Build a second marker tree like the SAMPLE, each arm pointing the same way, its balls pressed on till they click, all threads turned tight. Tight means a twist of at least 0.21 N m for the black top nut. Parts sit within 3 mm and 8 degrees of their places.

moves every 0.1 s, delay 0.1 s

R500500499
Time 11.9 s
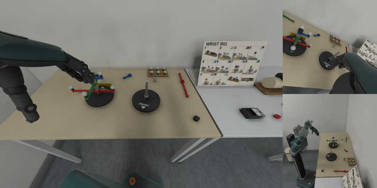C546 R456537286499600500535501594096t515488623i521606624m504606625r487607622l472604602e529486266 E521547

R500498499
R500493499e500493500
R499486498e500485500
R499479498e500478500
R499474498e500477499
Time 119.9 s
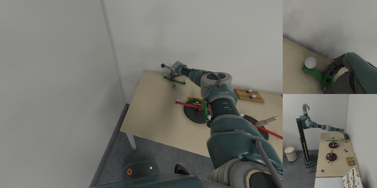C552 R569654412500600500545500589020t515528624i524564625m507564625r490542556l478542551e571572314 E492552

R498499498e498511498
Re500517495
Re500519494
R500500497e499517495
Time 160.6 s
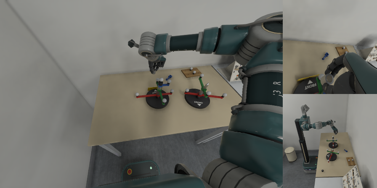C552 R518595368500600500558500582017t514531624i523564625m505564625r490543556l478541551e575528311 E492552

hold
hold
hold
B501498499
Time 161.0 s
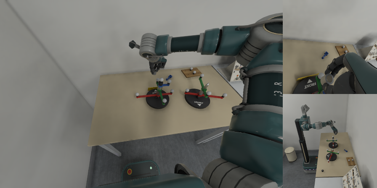C552 R519595368500600500558500581017t514531624i523564625m505564625r490543556l478541551e576528310 E492552

B503491495
B507481488
B510471481
B514462476
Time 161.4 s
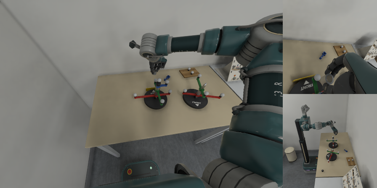C552 R520595368500600500558500581017t514531624i523564625m505564625r490543556l478541551e576528311 E492552

B516455472
B518450470
B518448468
B518448468
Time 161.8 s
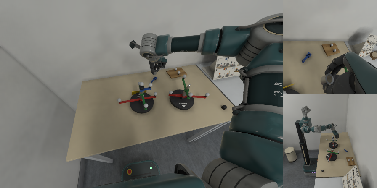C552 R519596368500600500558500581017t514531624i523564625m505564625r490543556l478541551e573528309 E492552

B516450469
B515454472
B513460475
B511469480
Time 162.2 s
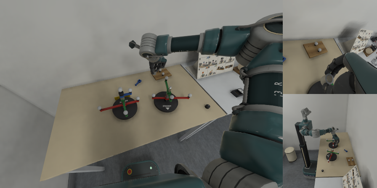C552 R519595368499600500558500581017t514531624i523564625m505564625r490543556l478541551e573528310 E492552

B508478486
B505489493
hold
R498499498
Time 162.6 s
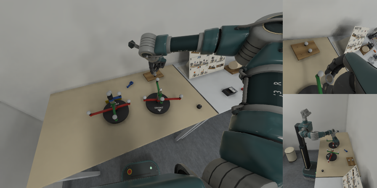C552 R518595367499600500558500581017t514531624i523564625m505564625r490543556l478541551e574528310 E492552

hold
hold
hold
hold
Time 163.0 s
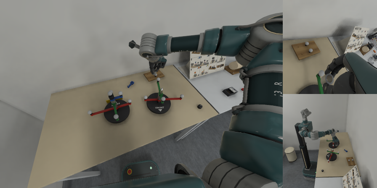C552 R519595368500600500558500581017t514531624i523564625m505564625r490543556l478541551e576528310 E492552

hold
hold
R500499497
R505498490500501500500
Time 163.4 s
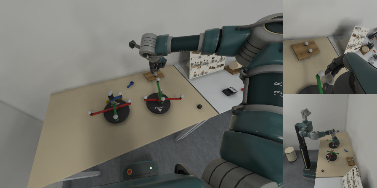C552 R519595368500600500558500581017t514531624i523564625m505564625r490543556l478541551e576528310 E492552

R511496481500503500500
R517494470500504500500
R521495463500505500500
R521502461500505499500
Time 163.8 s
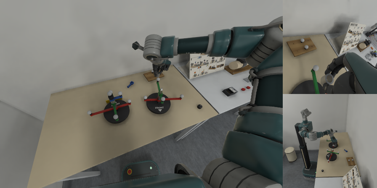C552 R524594359499600500562500579017t514531624i523564625m505564625r490543556l478541551e581527307 E492552

R517511465500505499500
R510517477
R504518489
R500512496499500500500
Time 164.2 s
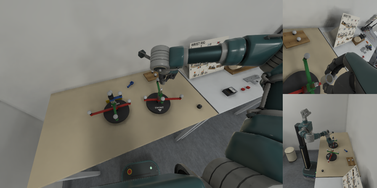C552 R530598348500600501566499575017t514531624i523564625m505564625r490543556l478541551e588529303 E492552

Rt502518494i499489496
hold
hold
R499503499
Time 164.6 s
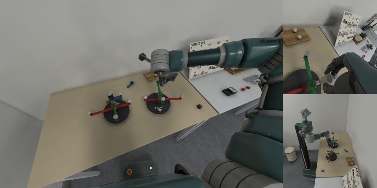C552 R530600348500600500566500575017t514531624i524563625m505564625r490543556l478541551e589531303 E492552

R498507499501500499500
R497511499502500499500
R496512499503500499500
R497511499
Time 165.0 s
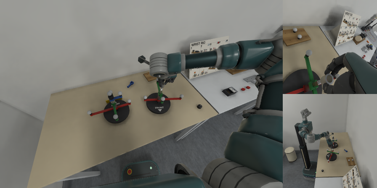C552 R530604348501600502566498575017t514531624i524563624m505564625r490543556l478541551e588532304 E492552

R498509499e498501502
R499507499
R499505499
hold
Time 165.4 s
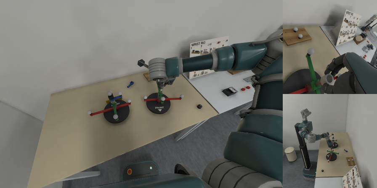C552 R530607348501600503566497575017t514531624i524563624m505564625r490543556l478541551e587532305 E492552

hold
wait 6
R499501499
R499503500
R499505500
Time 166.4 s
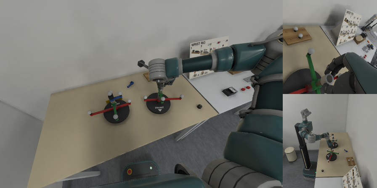C552 R530608348501600503566497575017t514531624i524563624m505564625r490543556l478541551e586533305 E492552

R499505499
R499505498
R499505498
R499506499
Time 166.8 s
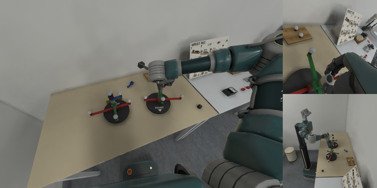C552 R530610348501600503566497575017t514531624i524563624m505564625r490543556l478541551e586534306 E492552

R499506499
R499507499t502519494i497489497m501491497
R499499499
hold
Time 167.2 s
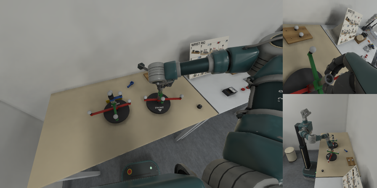C552 R529612349501600503566497575017t514531624i524562624m506563625r490543556l478541551e586535307 E492552

hold
hold
hold
hold
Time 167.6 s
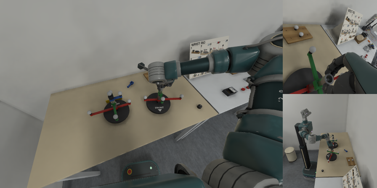C552 R529611348501600503566497575018t514531624i523563625m507564625r490543556l478541551e586535306 E492552

R498494498
R498488497
R499481497t503516495i499491497m500493497
R500479498t502513496i499492497m500494498
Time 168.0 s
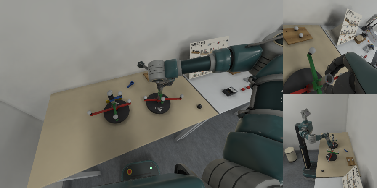C552 R529608348501600503566497575018t514531624i523563625m507564625r490543556l478541551e586534306 E492552

R500479499
R499483499
R499487499
R499491499
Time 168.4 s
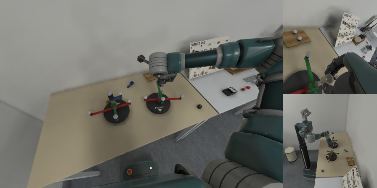C552 R529601348501600503566497575018t515530624i523563625m507564625r490543556l478541551e587531304 E492552

R499495499
hold
hold
R499503499500500501500
R500507499500500502500
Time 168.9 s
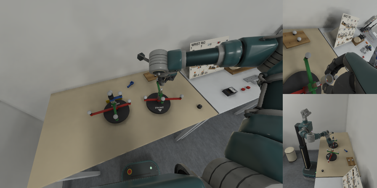C552 R529599348501600503566497575018t515530624i523563625m507564625r490543556l478541551e588530304 E492552

R501512498500500503500
R501514498500500504500
R500514498
R500511499
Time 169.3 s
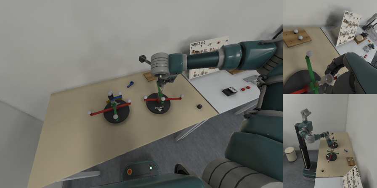C552 R530604348497600503566500575018t515530624i523563625m507564625r490543556l478541551e589532303 E492552

R499508499
R499505499
R499502499
hold
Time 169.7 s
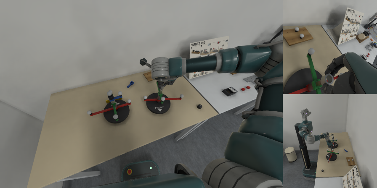C552 R530607348496600503566501575018t515530624i523563625m507564625r490543556l478541551e590534304 E492552

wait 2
R499501499
R499503499
R499505499
R499506499
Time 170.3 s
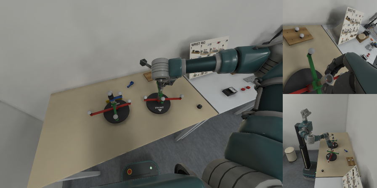C552 R530608348496600503566501575018t515530624i523563625m507564625r490543556l478541551e589535304 E492552

R499506499
R499506499
R499505499
R499505498
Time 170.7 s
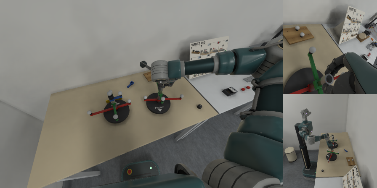C552 R530611348496600503566501575018t515530624i523563625m507564625r490543556l478541551e589536304 E492552

R499506498t502515496
R499500499500500500500t502517495m499493498
Rt503519494i499491497m499492497
Rm499491496
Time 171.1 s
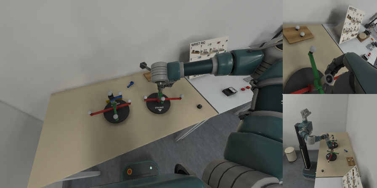C552 R530612349496600503566500575018t515530624i523563625m507564626r490543556l478541551e589537305 E492552

hold
Ri498490497
hold
hold
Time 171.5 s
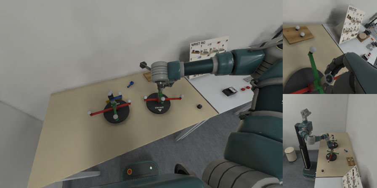C552 R530612349496600503566500575018t515531624i524563625m506563625r490543556l478541551e589536305 E492552

R499495498
R499489498
R499483498500500501500
R499479498t501513496i499493498m501495498
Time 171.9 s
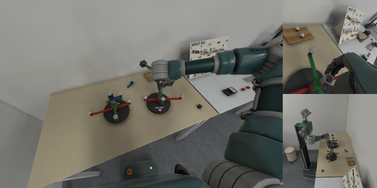C552 R530609348496600503566500575018t516531624i524563625m506563625r490543556l478541551e589536304 E492552

R499478498
R499480499t500513496
R498485499
R499489499
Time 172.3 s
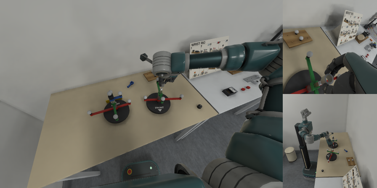C552 R530601348495600503566501575018t515530624i524563625m507564625r490543556l478541551e591533302 E492552

R499494498
R499497498
hold
hold
R499500499
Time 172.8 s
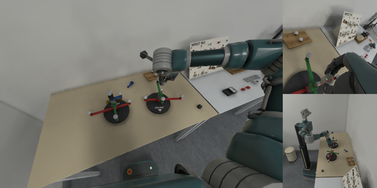C552 R530599348495600503566501575018t515530624i524563625m507564625r490543556l478541551e591532302 E492552

R499504499
R500508499501500502500
R500512499502500503500
R500514498502500504500
R499514498
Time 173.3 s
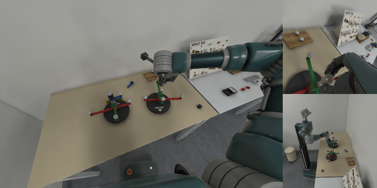C552 R530602348493600504566502575018t515530624i524563625m507564625r490543556l478541551e592533301 E492552

R499512498t502513497
R499508499
R499505499
R499502499
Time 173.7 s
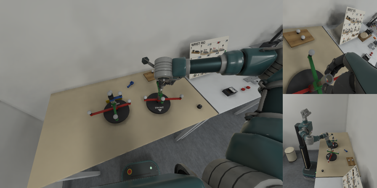C552 R530607348491599505566502575018t515530624i524563625m507564625r490543556l478541551e593536302 E492552

hold
hold
R499500499
R499502499
R499504499
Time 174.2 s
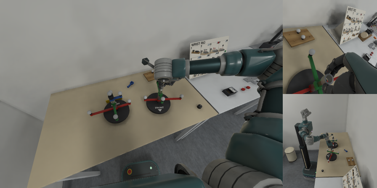C552 R530608348491599505566502575018t515530624i524563625m507564625r490543556l478541551e592536302 E492552

R499505499
R499505499
R499506498
R499506498
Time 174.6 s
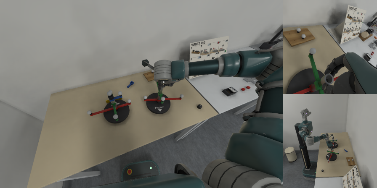C552 R530610348491599505566502575018t515530624i524563625m507564625r490543556l478541551e592537302 E492552

R499506498
R499505499e498499501
R499507499t502515495i498492498m499493498
R499499499500500500500t502517494i498491497e502502499
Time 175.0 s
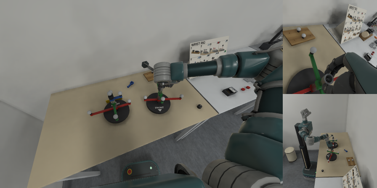C552 R530612349491599505566502575018t515530624i524563625m507564625r490543556l478541551e592538303 E492552

Rt502519494m499492497
Rt502517495
hold
hold
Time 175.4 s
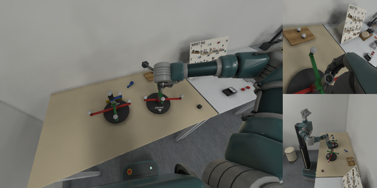C552 R530612348491599505566502575018t515531624i524563625m506564625r490543556l478541551e592538303 E492552

hold
R499493498
R499487498t501514496i499492498m501493498
R499481498t501513496m501494498
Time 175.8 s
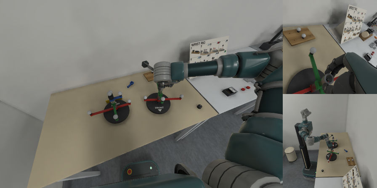C552 R530610348491599505566502575018t515531624i524563625m506564625r490543556l478541551e592538302 E492552

R499479498
R499478499
R499482499
R499486499
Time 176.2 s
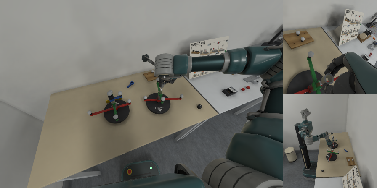C552 R530602348491599505566502575018t515531624i524563625m507564626r490543556l478541551e593535301 E492552

R499491499
R499495499
hold
hold
